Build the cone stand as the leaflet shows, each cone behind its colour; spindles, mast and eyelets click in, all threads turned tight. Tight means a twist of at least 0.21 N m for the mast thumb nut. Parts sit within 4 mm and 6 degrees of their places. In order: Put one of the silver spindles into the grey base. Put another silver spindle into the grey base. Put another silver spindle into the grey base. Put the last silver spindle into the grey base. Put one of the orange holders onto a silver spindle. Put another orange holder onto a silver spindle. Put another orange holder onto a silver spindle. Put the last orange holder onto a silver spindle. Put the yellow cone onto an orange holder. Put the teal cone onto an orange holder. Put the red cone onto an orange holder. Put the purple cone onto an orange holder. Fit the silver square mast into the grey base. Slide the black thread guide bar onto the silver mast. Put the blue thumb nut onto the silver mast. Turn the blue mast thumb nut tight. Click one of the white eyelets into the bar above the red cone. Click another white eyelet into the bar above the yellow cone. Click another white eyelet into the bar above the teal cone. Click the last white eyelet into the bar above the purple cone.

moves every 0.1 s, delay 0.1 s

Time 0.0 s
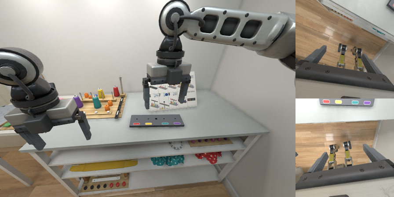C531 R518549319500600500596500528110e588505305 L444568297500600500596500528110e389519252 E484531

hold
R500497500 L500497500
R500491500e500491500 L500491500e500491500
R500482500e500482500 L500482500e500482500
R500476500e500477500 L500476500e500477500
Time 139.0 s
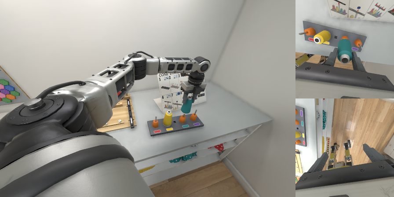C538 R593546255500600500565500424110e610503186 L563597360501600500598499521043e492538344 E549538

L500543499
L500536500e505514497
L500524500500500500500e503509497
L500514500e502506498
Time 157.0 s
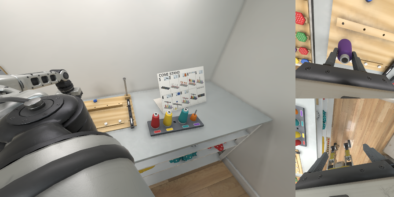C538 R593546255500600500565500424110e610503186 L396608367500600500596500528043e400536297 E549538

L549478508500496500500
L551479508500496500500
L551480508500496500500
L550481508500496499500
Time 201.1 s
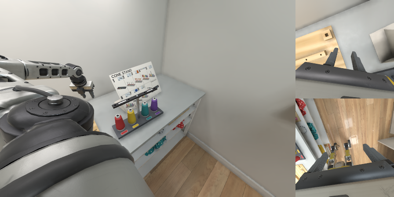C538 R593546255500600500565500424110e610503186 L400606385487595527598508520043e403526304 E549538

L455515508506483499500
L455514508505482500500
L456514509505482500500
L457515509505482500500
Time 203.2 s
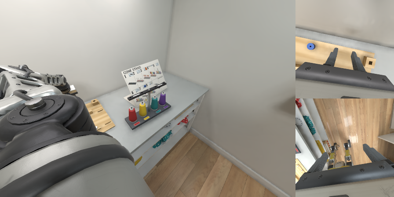C538 R593546255500600500566500424110e612503188 L364618391474591531577500564043e411538317 E549538

B440500498
B446500498
B455500498
B466500498
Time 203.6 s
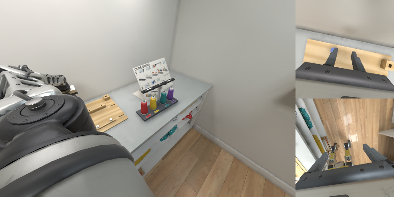C538 R593546255500600500565500424110e610503186 L365618391474591532577500564043e409539315 E549538

B479500499
B492500500
hold
hold
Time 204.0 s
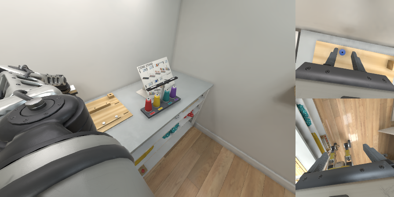C538 R593546255500600500565500424110e610503186 L365618391474591532577500564043e409539315 E549538

hold
hold
hold
hold
hold
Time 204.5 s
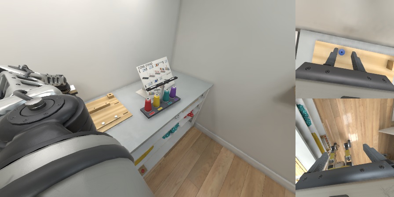C538 R593546255500600500565500424110e610503186 L365618391474591532577500564043e409539315 E549538

R500505500e500505500 L500505500e500505500
R500513500e500513500 L500513500e500513500
R500517500e500518500 L500517501e500518500
R500515500e500516500 L500515501e500516500
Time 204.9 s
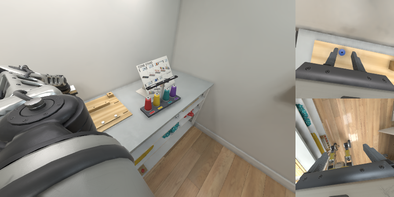C538 R593546255500600500565500424110e610502186 L365618391474591531577500564043e409538315 E549538

R500509500e500509500 L500509500e500509500
hold
R500500500
hold
hold
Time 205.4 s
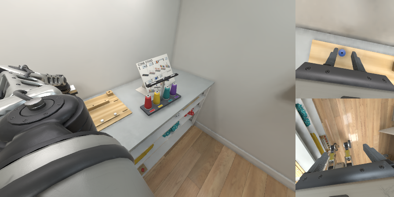C538 R593546255500600500565500424110e610503186 L365618391474591531577500564043e409539315 E549538

L500506498
L500514495
L501521495
L500525496
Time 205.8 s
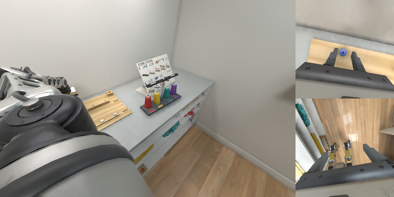C538 R593546255500600500565500424110e610503186 L365623389474591532577500564043e409541315 E549538

L499521498e502522497
L500515499e499526492
L500509498e499517494
Le500505497
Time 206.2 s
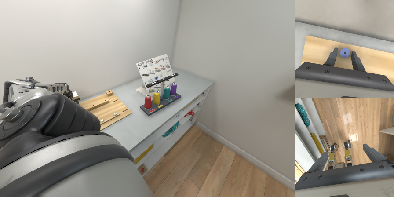C538 R593546255500600500565500424110e610503186 L365630389474591532577500564043e409548314 E549538

hold
L501500500
hold
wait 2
L500500500500500500460
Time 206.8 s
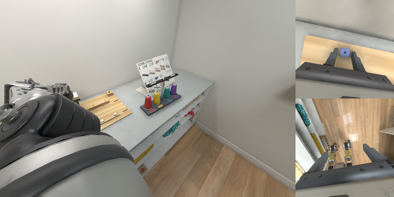C538 R593546255500600500565500424110e610503186 L365630389474591532577500564043e409550313 E549538

L500500500500500500460
L500500500500500500469
hold
L500495500
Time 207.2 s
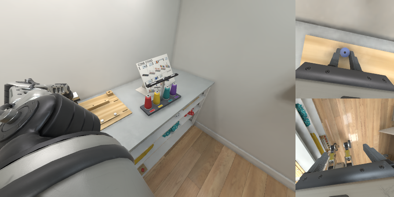C538 R593546255500600500565500424110e610503186 L365630389474591532577500564028e409550313 E549538

L502485500500501500500
L509478497499503500500
L520474494500504500500e484477479
L533474491500505500500
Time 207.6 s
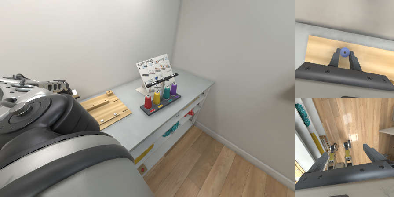C538 R593546255500600500565500424110e610503186 L369622387475591532579500561028e405542308 E549538

L544478488500506500500
L552484486500507500500
L554487485500507499500
L554487484500506499500e495487485
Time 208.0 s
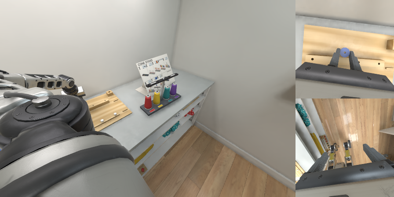C538 R593546255500600500565500424110e610502186 L390613382478591534585501553028e400531298 E549538

L554488484500506499500e496490486
L554488485500506499500e498493492
L554488485500507500500e499495495
L554487485499507500500e500498499
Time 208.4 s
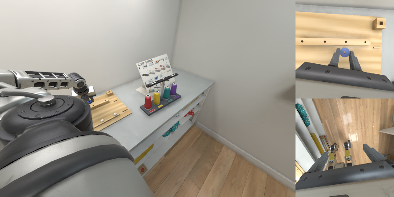C538 R593546255500600500565500424110e610503186 L413608375481591537589500545028e399528294 E549538

L553487485499506499500
L553487485500506499500
L554488484500507500500
L554488484500507500500
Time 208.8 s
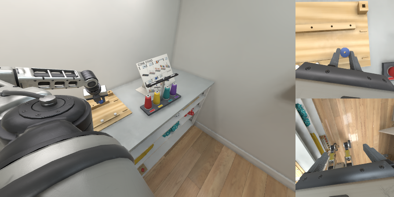C538 R593546255500600500565500424110e610503186 L436602369485591538593500537028e400527296 E549538

L553487485500506500500
L553487485499506500500e509508524
L553487485499507500500e511510527
L553487485500507499500e515510530
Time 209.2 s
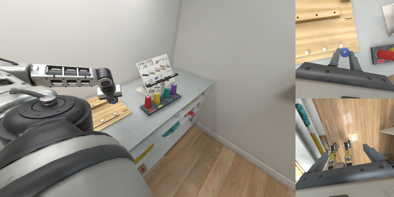C538 R593546255500600500565500424110e610503186 L459596362488591539596501527028e404529306 E549538

L553487485500506499500
L554487485500506500500
L554487485500506500500
L553487484500506500500
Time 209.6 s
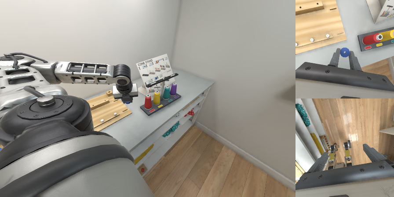C538 R593546255500600500565500424110e610503186 L482591356492591540598500519028e415534323 E549538

L553487484500507500500
L553487485500507500500
Re500500500 L553487485499506500500e553505533
L553487485499506500500
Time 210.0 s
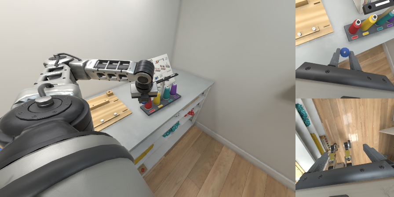C538 R593546255500600500565500424110e610503186 L505585349496591540600500509028e436537339 E549538

L554486484500507500500
L554487484500507499500
L554487485500507499500
Re500500500 L553487484500506500500e557489506
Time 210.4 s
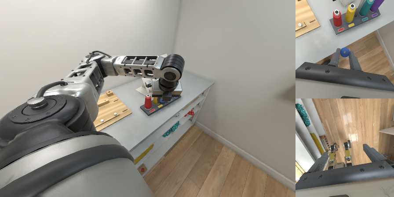C538 R593546255500600500565500424110e610503186 L525580343500591540600500501028e455538346 E549538

L553486484500506500500e555479501
L553486484500507499500e551476496
L551487485500507499500e548480492
L544489487500506499500
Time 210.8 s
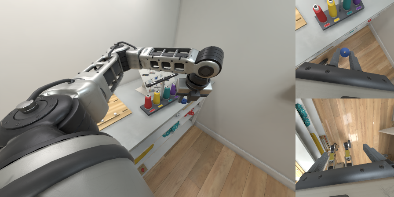C538 R593546255500600500565500424110e610502186 L550573336504591540600500490028e484528346 E549538

L532492490500504500500
L519495494
L508498498500501499500
hold
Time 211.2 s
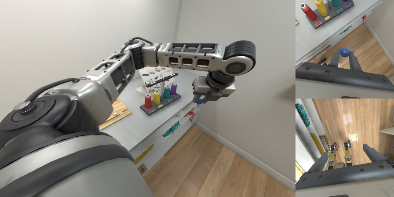C538 R593546255500600500565500424110e610502186 L560571333505591540599500486028e493527343 E549538

hold
hold
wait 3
L500501501
hold
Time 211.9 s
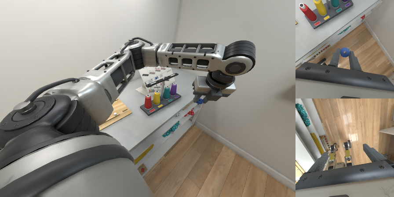C538 R593546255500600500565500424110e610502186 L560571333506591540599500486028e492527343 E549538

hold
hold
B503500500
B510500501
B520500501
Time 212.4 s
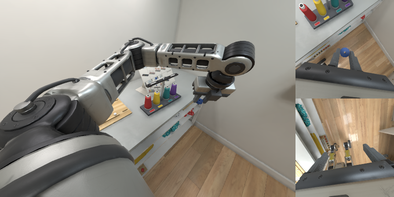C538 R593546255500600500565500424110e610503186 L560571334506591540599500486028e493527344 E549538

B531500502
B540500503
B549500503
B556500503
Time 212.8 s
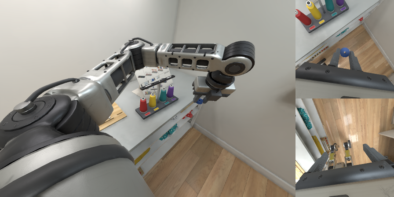C538 R593546255500600500565500424110e610503186 L560571334506591540599500486028e493527344 E549538

B561500504
B565501505
B568501505
B568500504
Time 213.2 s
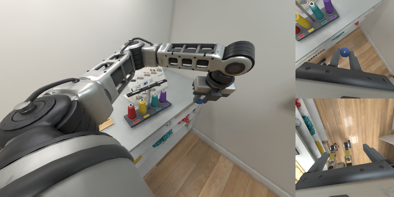C538 R593546255500600500565500424110e610503186 L560571334506591540599500486028e492527344 E549538

B567500504
L500499499 B564500504
B560500504
B554500504
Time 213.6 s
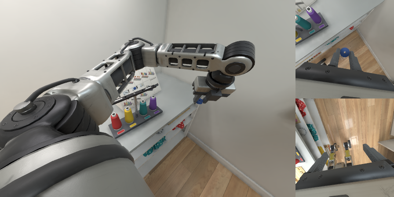C538 R593546255500600500565500424110e607502183 L560571333506592540599500486028e490527341 E549538

B547500503
B538500502
B528500502
B518500502
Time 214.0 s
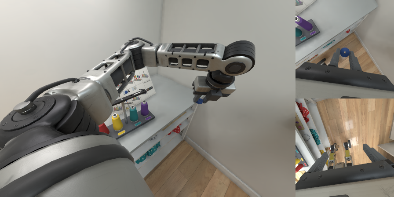C538 R593546255500600500566500424110e609502186 L560571333506592540599500486028e492527343 E549538

hold
B501500505
B499500515
B500500527
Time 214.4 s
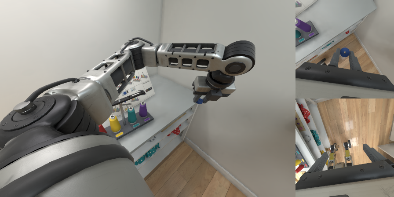C538 R593546255500600500566500424110e610503186 L560571333506591540599500486028e493527344 E549538

L499501502 B500500539
R500500501 B501500550
B501500559
B500500566
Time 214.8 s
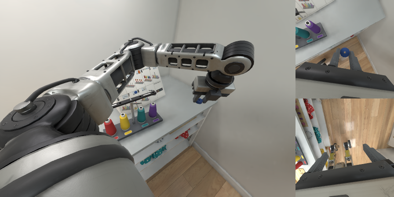C538 R593546255500600500565500424110e609503184 L560571334506591540599500486028e495527344 E549538

R500500501 B500500571
B500500575
L499500500 B500500578
B500500579
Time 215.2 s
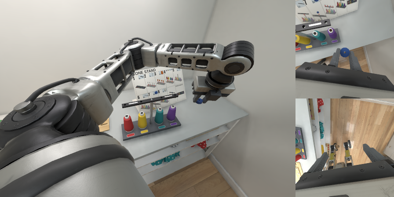C538 R593546255500600500565500424110e610502186 L560571334506591540599500486028e492527344 E549538

B500500577
B500500573
B500500568
B500500561
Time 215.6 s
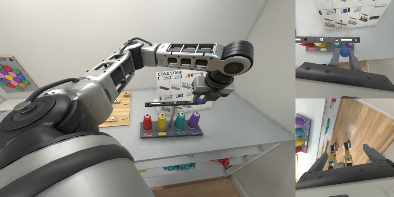C538 R593546255500600500565500424110e609502183 L559571334506591540599500486028e495527344 E549538

B500500552
L501500500 B500500542
R500500499 B500500531
L501500499 B500500520
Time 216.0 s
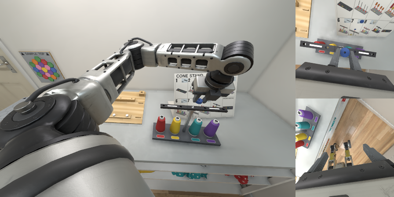C538 R593546255500600500565500424110e609502185 L560571334506591540599500486028e493527344 E549538

hold
R501500499 L501500499
hold
hold
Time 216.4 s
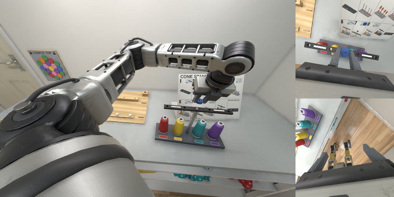C538 R593546255500600500565500424110e610502186 L560571333506591540599500486028e492527344 E549538

hold
L500505500
L501510500
L501512500
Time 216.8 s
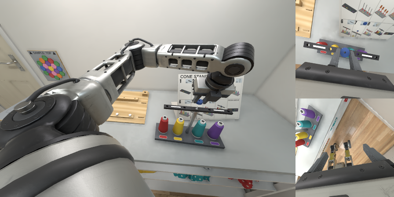C538 R593546255500600500565500424110e610503186 L560573333506591540599500486028e492528344 E549538

L501510500
hold
L500502500
hold
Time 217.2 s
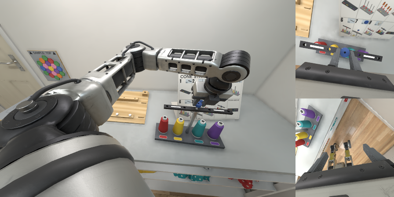C538 R593546255500600500565500424110e610503186 L560576333506591540599500486028e493529344 E549538

L500500500
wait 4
L501501499501499500500
L501503499501500501500
L501504499500507501500
L500503500500515500500
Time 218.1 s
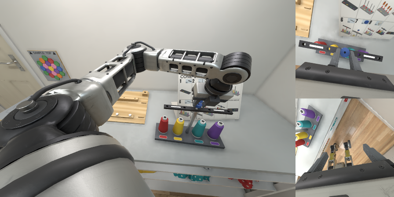C538 R593546255500600500565500424110e610503186 L561577333505591541599501485028e493530343 E549538

L500502500500519499500
L500503500500519500500
L500504500500518500500
L500504500500517500500
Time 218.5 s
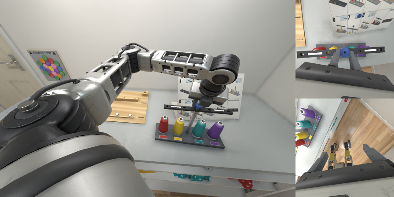C538 R593546255500600500565500424110e610503186 L561578333518591537590500456028e487531345 E549538

L500503500500511500500
hold
hold
L500501500500500500511
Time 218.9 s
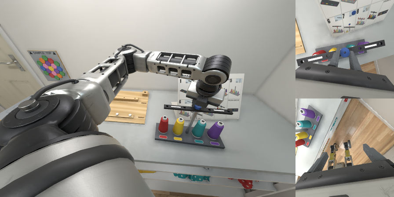C538 R593546255500600500565500424110e610503186 L561579333521591535585500448028e484532346 E549538

hold
hold
hold
L500500500499500501500
L500501500493500505500
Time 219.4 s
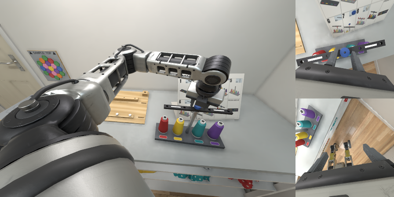C538 R593546255500600500565500424110e610503186 L561579333521591535585500448039e484532346 E549538

L500501500487500508500e504497499
L500501500485500509500
L500500500484500510500
L500500500484500510500
